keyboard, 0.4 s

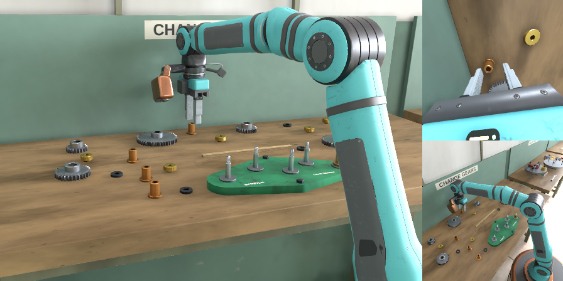R -45 357 1341, 0 100 0, 47 0 -88, 45. Base. Camera 408, 1 30 95, 100 -2 0

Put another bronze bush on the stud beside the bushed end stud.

> a1 f21 w2
